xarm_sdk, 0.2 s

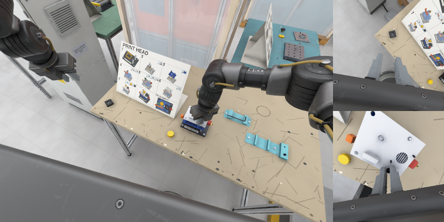R 515 -47 963, 0 0 -100, 54 -84 0, 9. L 438 464 1194, 36 15 -92, 39 -92 0, 27. Base. Head 14 55. Camera 121 18 1577, 55 14 -82, 25 -97 0
right.set_servo_cartesian([515.1, -46.9, 962.8, 179.8, 0.1, 32.6])
right.set_gripper_position(67)
left.set_servo_cartesian([437.5, 464.3, 1194.2, -180.0, -22.8, 23.1])
left.set_gripper_position(206)
base.move(0.0, 0.0, 0.0)
head.move(14.4, 55.1)

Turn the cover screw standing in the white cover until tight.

right.set_servo_cartesian([514.3, -47.0, 962.6, 179.8, 0.1, -0.4])
right.set_gripper_position(4)
left.set_servo_cartesian([436.9, 464.3, 1194.4, -180.0, -22.9, 23.1])
